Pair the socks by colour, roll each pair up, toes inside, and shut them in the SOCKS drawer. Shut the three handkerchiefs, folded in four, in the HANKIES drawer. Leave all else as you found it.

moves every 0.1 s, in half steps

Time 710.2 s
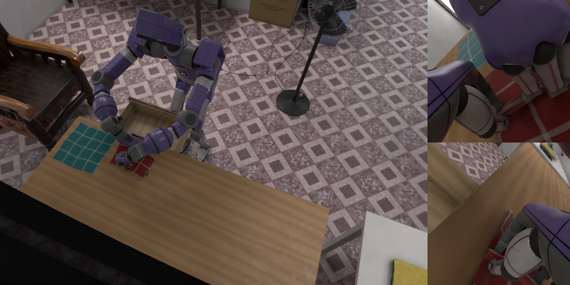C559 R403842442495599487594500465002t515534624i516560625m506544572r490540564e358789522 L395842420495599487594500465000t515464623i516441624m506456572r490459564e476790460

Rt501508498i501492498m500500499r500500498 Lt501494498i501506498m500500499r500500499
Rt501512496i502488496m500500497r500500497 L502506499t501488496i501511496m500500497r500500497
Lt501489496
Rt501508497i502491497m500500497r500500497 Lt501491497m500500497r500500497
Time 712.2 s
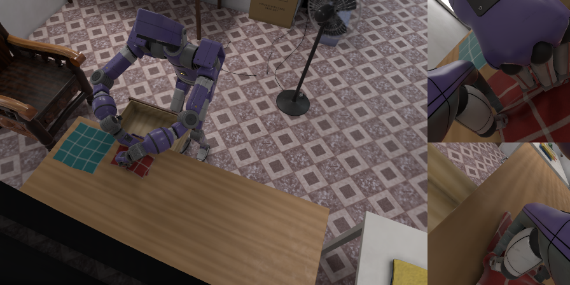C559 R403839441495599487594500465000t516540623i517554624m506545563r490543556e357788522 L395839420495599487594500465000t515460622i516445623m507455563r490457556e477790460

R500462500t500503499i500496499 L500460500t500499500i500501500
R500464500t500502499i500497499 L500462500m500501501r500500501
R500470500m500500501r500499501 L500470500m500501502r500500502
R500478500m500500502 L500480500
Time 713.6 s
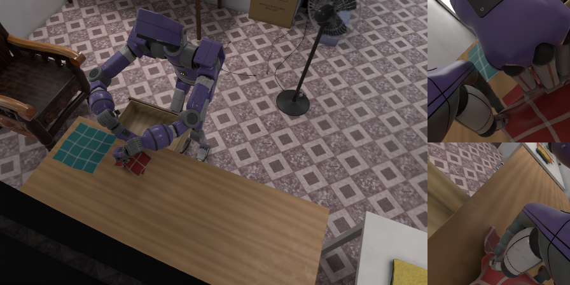C559 R403827442495599487594500465000t516540623i516555624m506545565r490542558e356784521 L395827421495599487594500465000t515461623i516444624m507456565r490458557e478786457

R502464505 L502466504
R502458505 L502460504
R502454504e492476501 L502454505
R502454505e493474499 L502454505
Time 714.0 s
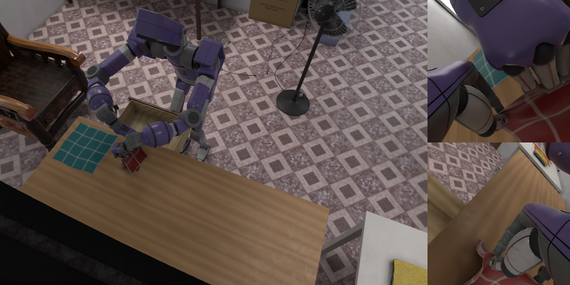C559 R403818443495599487594500465000t516540623i516555624m506545565r490542558e354780521 L395818422495599487594500465000t515461623i516444624m507456565r490458557e479783456

R502454505e493476499 L502454505
R502460505 L502460504
R502462504 L502462504
R501472502 L502472504
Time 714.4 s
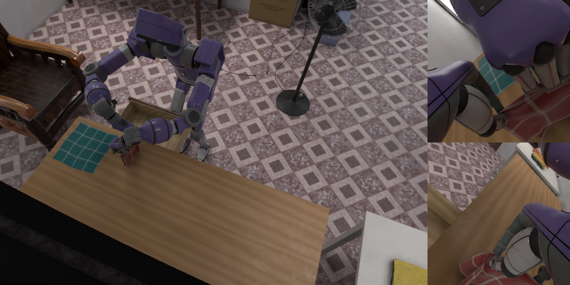C559 R404809444495599487594500465000t516540623i516555624m506545565r490542558e353775521 L396809423495599487594500465000t515461623i516444624m507456565r490458557e480780455

R501480502 L501478502
R501490502 L500490500
hold
hold
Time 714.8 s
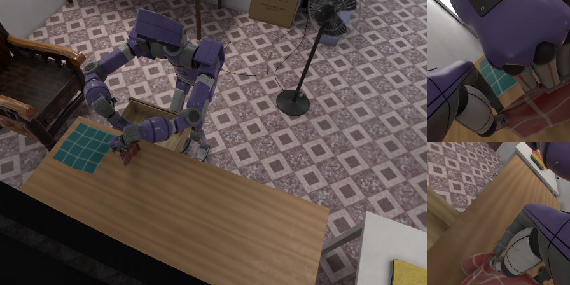C559 R404807444495599487594500465000t516540623i516555624m506545565r490542558e353774521 L396807423495599487594500465000t515461623i516444624m507456565r490458557e480778454

L500500500
hold
hold
hold
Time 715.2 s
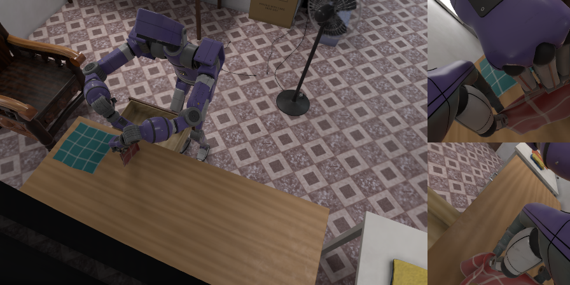C559 R404807444495599487594500465000t516540623i516555624m506545565r490542558e353774521 L396807423495599487594500465000t515461623i516444624m507456565r490458557e480778454

hold
hold
hold
hold
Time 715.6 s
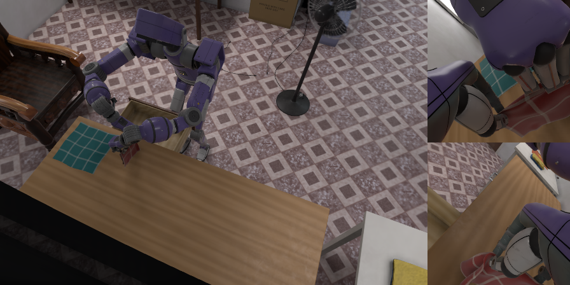C559 R404807444495599487594500465000t516540623i516555624m506545565r490542558e353774521 L396807423495599487594500465000t515461623i516444624m507456565r490458557e480778454

hold
hold
hold
hold
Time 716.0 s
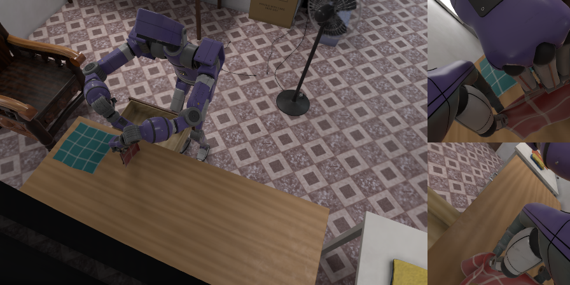C559 R404807444495599487594500465000t516540623i516555624m506545565r490542558e353774521 L396807423495599487594500465000t515461623i516444624m507456565r490458557e480778454

hold
hold
hold
hold
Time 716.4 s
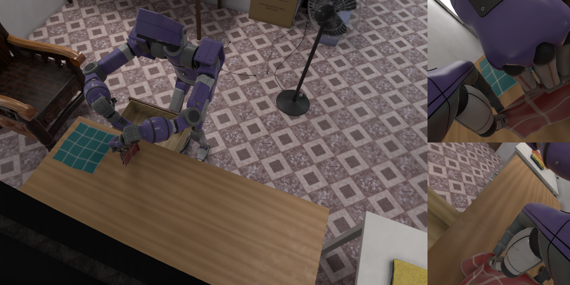C559 R404807444495599487594500465000t516540623i516555624m506545565r490542558e353774521 L396807423495599487594500465000t515461623i516444624m507456565r490458557e480778454

hold
hold
hold
hold
B493496501
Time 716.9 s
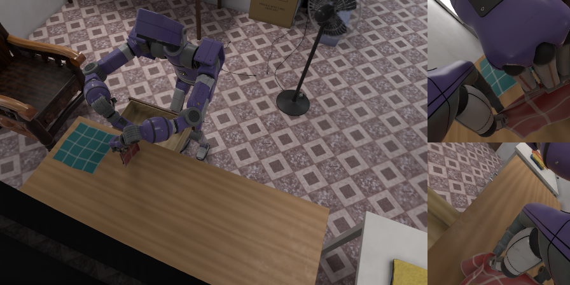C559 R404807444495599487594500465000t516540623i516555624m506545565r490542558e353774521 L396807423495599487594500465000t515461623i516444624m507456565r490458557e480778454

B480490502
B466483503
B457479503
B455478503
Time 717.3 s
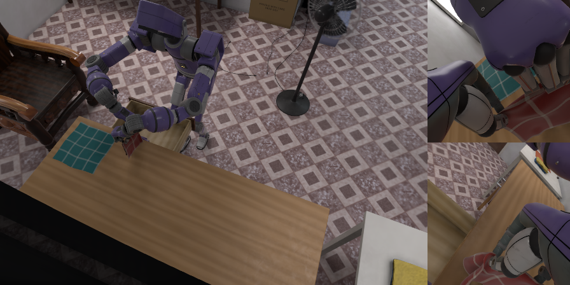C559 R404807461495599487594500466000t516540623i516555624m506545565r490542558e352774534 L396807440495599487594500466000t515461623i516444624m507456565r490458557e480778469

B460480503
B469484503
B484492502
hold
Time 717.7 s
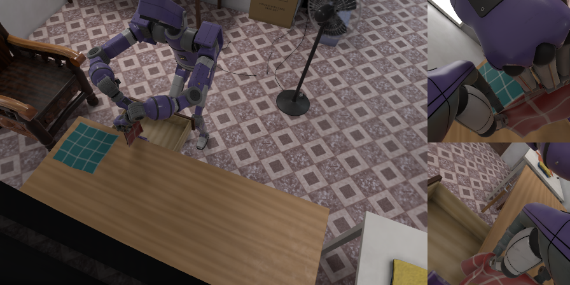C559 R404807474495599487594500467000t516540623i516555624m506545565r490542558e352774549 L396806453496599486594500467000t515461623i516444624m507456565r490458557e480778484

hold
hold
hold
hold
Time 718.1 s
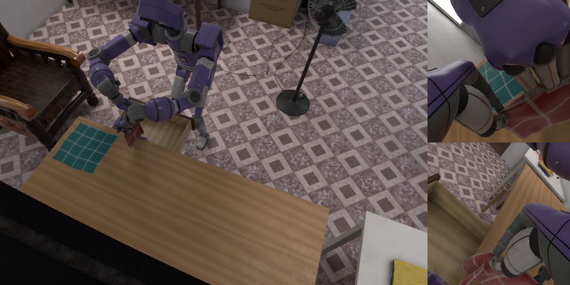C559 R404807472495599487594500467000t516540623i516555624m506545565r490542558e352774548 L397807451496599487594500467000t515461623i516444624m507456565r490458557e480778484

hold
hold
hold
hold
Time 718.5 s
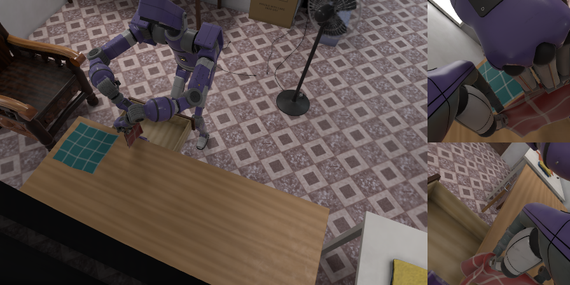C559 R404807472495599487594500467000t516540623i516555624m506545565r490542558e352774548 L397807451496599487594500467000t515461623i516444624m507456565r490458557e480778484

hold
hold
hold
hold
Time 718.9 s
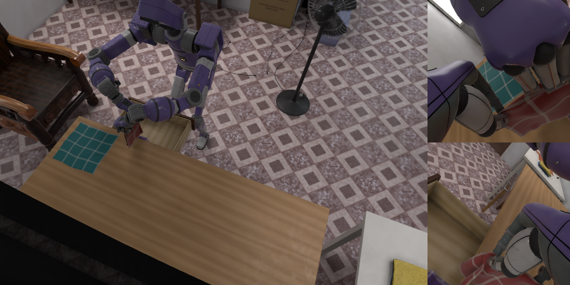C559 R404807472495599487594500467000t516540623i516555624m506545565r490542558e352774548 L397807451496599487594500467000t515461623i516444624m507456565r490458557e480778484

hold
hold
hold
R498500512 L498500512
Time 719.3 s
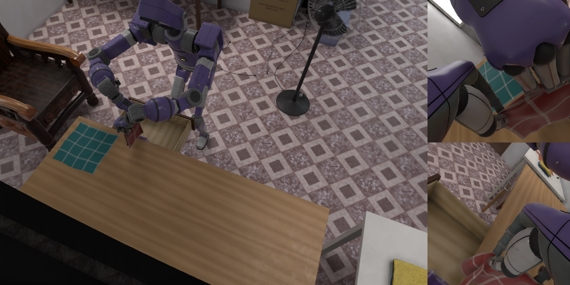C559 R404807473495599487594500467000t516540623i516555624m506545565r490542558e352774548 L397807451496599487594500467000t515461623i516444624m507456565r490458557e480778484

R498500527 L497500528
R496500543500502500500 L494500542500502500500
R496500552 L494500553
R495502559500502500500t500504499i501495499 L494502561500502500500
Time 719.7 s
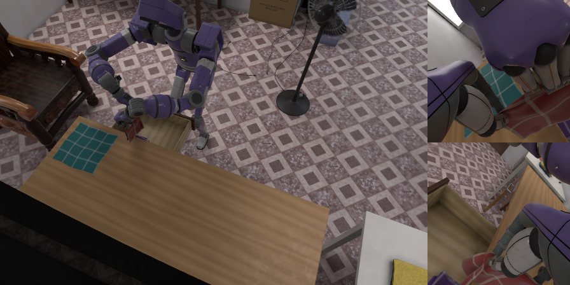C559 R403807482495599487594500466000t516540623i516555624m506545565r490542558e348775555 L395807461495599487594500466000t515461623i516444624m507456565r490458557e482782484

R495504565500504500500t500505498i501494498r500500499 L493504566500504500500t500497499i500503499
R498504568t500507498i501492498m500500499 L496506567t501496499i501504499m500500499r500499500
R500504565502502499500t500509497i501491497r500501498 L498506566502504499500t501495498i501505498r500499499
R500506565502502499500t501510496i502490496m500500498 L500508565t501493498i501507498m500499498
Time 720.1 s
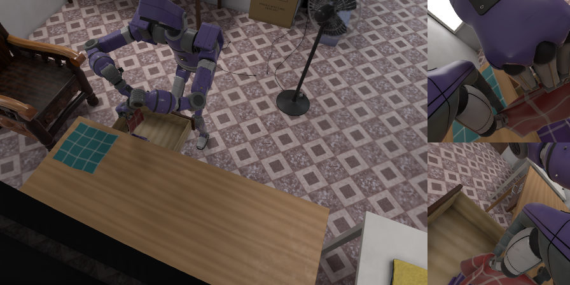C559 R403808497495599487593500464000t515539624i516554625m506545564r490543556e342775567 L394808476495599487593500463000t516460623i517445624m507456564r490457557e484787486

R501510565502502499500t501513495i502488495e480492556 L500510565t501492497i501508497
R503520568e482492560 L503520568502502499500t501491497i502509497r500500499
R505530568502500499500 L503530568t501490497i502510497
R506540560504502498500 L504538559
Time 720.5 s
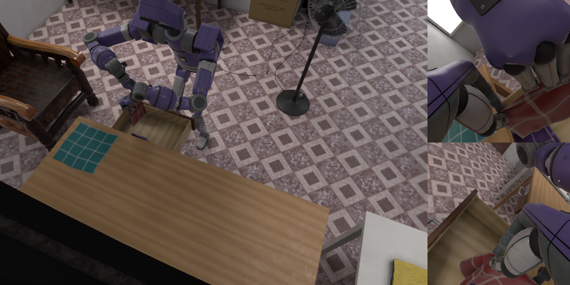C559 R404814512495599488593500463000t515539623i516554625m506545563r490543556e338774580 L395814491495599487593500462000t516460623i517445624m507455563r490457556e486793488

R504544544 L502542545502500499500i501510496
R500546526t501510497i502490497 L500548526t501489496i501511496
R501552513t501509497i502492497 L501554513502502499500t501491497i501509497
R501558506t500505499i501496499 L502558504t500495499i500504499
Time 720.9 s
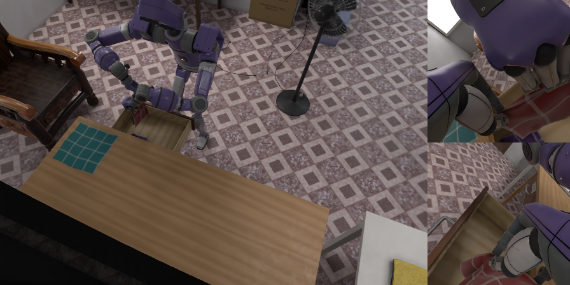C559 R404825517495599489593500462000t516539624i517554625m506545563r490543556e338777587 L395825496496599489593500462000t515461623i517445625m507455563r490457556e488799491

R500564504m500500501r500500501 L501562502t500496499i500503499m500500501r500500501
R499564503t500506498i500494498 L499564503
R501562502t500508497i501492497 L501562502i501504499m500501502
R501550502t500510497i501490497r500500499 L500552500r500501501
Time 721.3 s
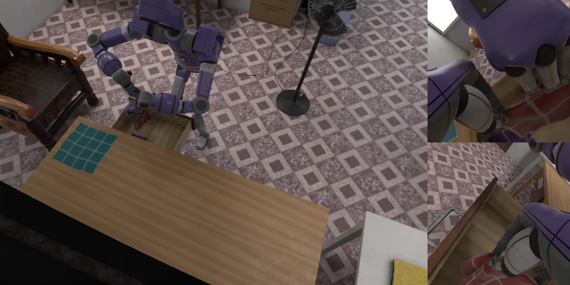C559 R404838518495599489593500462000t515539624i516554625m506545564r490543557e340782589 L395838497496599489592499462000t515460624i516445625m507456564r490457557e490805495

R500536500t500508497i501492497m500500499 L500536500e507508506
R500520500t500507498i501494498 L500520500501500502500
Rt500506498i501495498m500500501r500500501
hold
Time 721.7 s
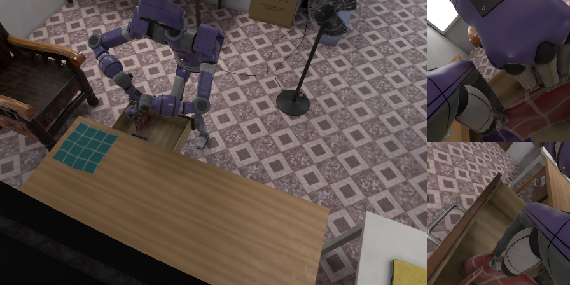C559 R404842518495599489593500462000t515539624i516554625m506545564r490543556e340784589 L395842497495599489592500462000t515460624i517445625m507456565r490458557e491807496

Rr500499502
hold
Rm500500501
hold
R504504500 L504504500
R510510498 L509510501
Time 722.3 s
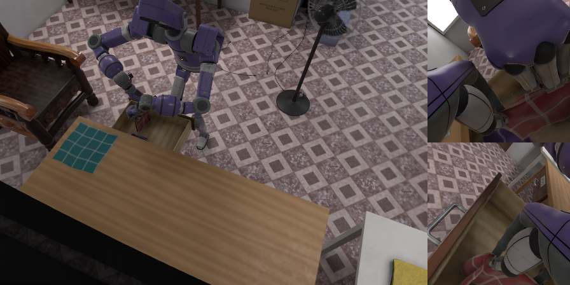C559 R405842518495599489593500462000t515539624i516554625m506545565r490542558e340784589 L396842497495599489592500462000t515460624i517445625m507456565r490458557e492807496

R516516497502500499500 L514516498
R519520498 L519520498502500499500
R523524497 L523522497
R524524496e507514482 L524524496502500499500
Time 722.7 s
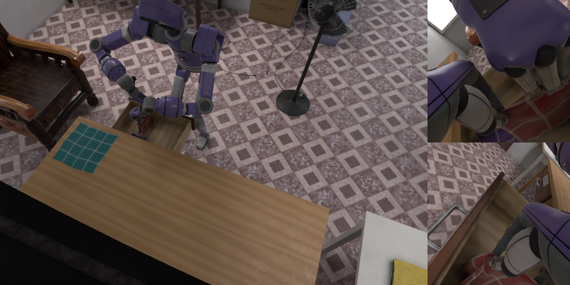C559 R409847517495599490593500462000t515539624i516554625m506545565r490542558e342788586 L400847496495599490592500462000t515460624i517445625m507456565r490458557e496808496

R525524494501502497500 L525526494
R524524490 L524526490
R524526490 L523526488501500497500
R523526488 L525526487
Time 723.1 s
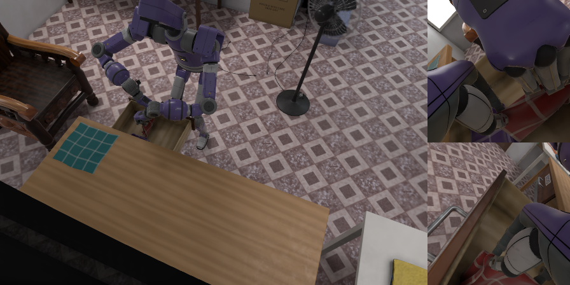C559 R414853515496599490592500461000t515539624i516554625m506545565r490542558e344792581 L406853494497600491592499462000t515460624i517445625m507456565r490458557e501810497

R523526488 L523524488
R526524489502500499500 L525526487
R526524489 L526526489
R526524489 L526524489
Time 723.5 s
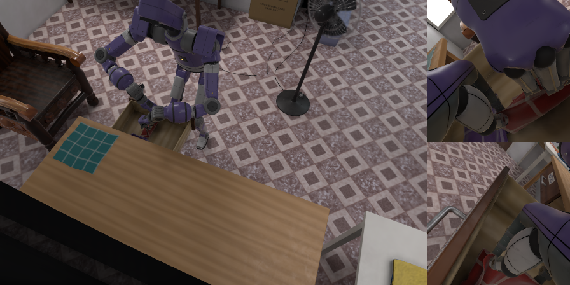C559 R420858512497600491592500461000t515539624i516554625m506545565r490542558e348797577 L411858492497600491592499462000t515460624i517445625m507456565r490458557e505811498

R528524488 L527522486502500499500
R527522486 L527522486
R527520486 L527522486
R527520486500500500500 L527520486
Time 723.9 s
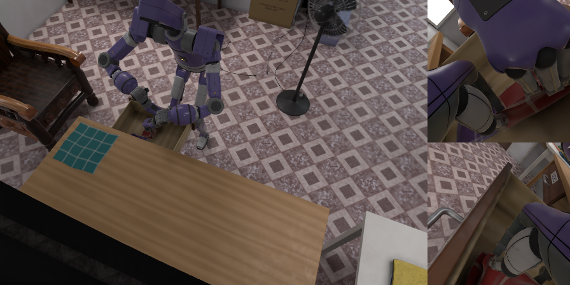C559 R426863509497600491592500461000t515539624i516554625m506545565r490542558e352802573 L417863489497600492592499462000t515460624i517445625m507456565r490458557e510812499

R529518487 L529518486
R529516486 L529516486
R529516486 L529516486
R531516485 L531516485
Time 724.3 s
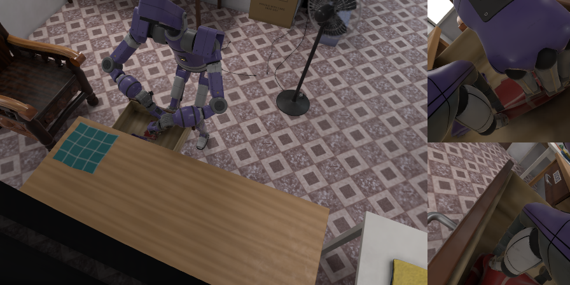C559 R432867506497600492592500461000t515539624i516554625m506545565r490542558e357806568 L423867486497600492592500462000t515460624i517445625m507456565r490458557e515812500

R531514485 L532516482
R530514483 L532514482
R530512483 L530512483
R532510482 L530512483
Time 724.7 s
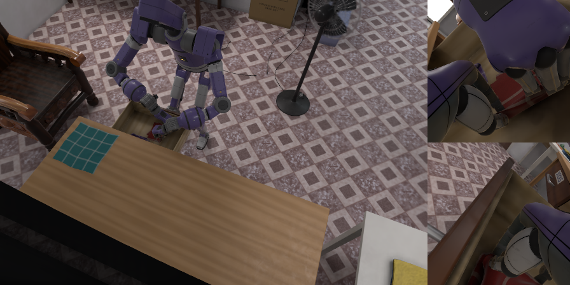C559 R439870502497600492592500461000t515539624i516554625m506545565r490542558e363810564 L430870482497600492592500462000t515460624i517445625m507456565r490458557e520811501

R532510482500500500500 L530512483
R530510483 L530510483
R528510484 L528508484
R525508487 L526508485
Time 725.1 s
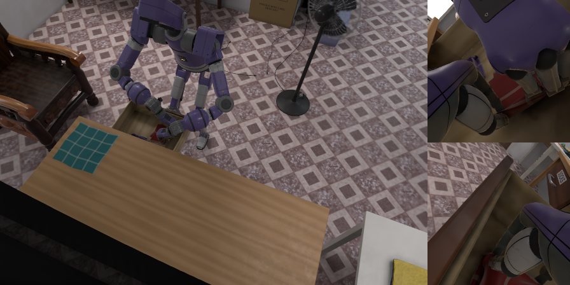C559 R445872499497600492592500461000t515539624i516554625m506545565r490542558e369812559 L437872478497600492592499462000t515460624i517445625m507456565r490458557e524810502

R519504490 L521506489
R514502492 L514504492
R507502495
hold
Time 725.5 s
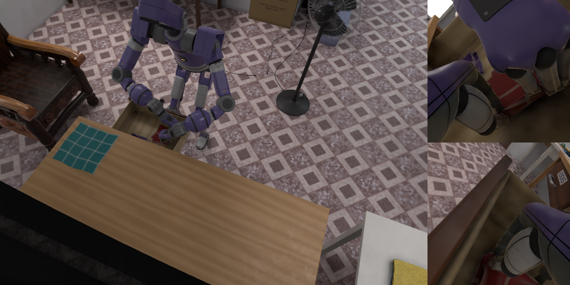C559 R448872497497600492592500461000t515539624i516554625m506545565r490542558e372813557 L439872477497600492592500462000t515460624i517445625m507456565r490458557e526810502

L500500500
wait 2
R504504498 L504502498
R506506498500498500500 L506506498
R507506497 L507508497501500502500
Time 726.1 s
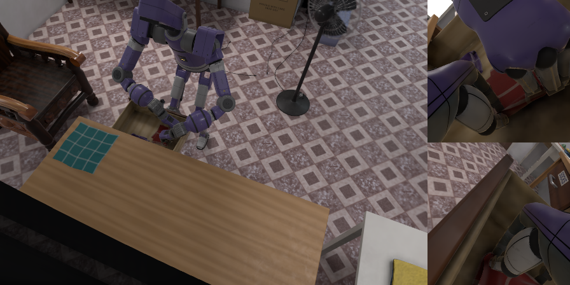C559 R449873497497600492593500462000t515539624i516554625m506545565r490542558e372814557 L440873476497600492592500462000t515461624i517445625m507456565r490458557e526810502

R506506498 L507506495
R504504498
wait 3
Rt500504499i500496499m500499501r500500501 Lt500497499i500503499m500500501r500500501
Rt500497500i500502500m500500502r500499504 Lt500503500i499497500m500499503r500501504
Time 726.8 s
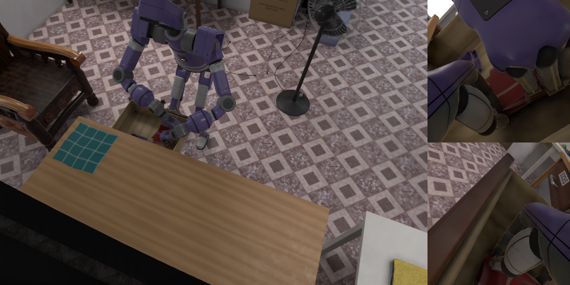C559 R449874497497600492593500462000t515539624i516555625m506544565r490542558e373814556 L441874476496600492592500462000t515461624i517445625m507456565r490458558e526810502

Rt500490500i499509500m500498505r500498507 Lt500510500i499491500m500500504r500502506
Rt500488500i499512500m500498506r500498507 Lt500512501i499489501m500503506r500502507
Lm500502505r500500505
Rm500500502 Li499496500
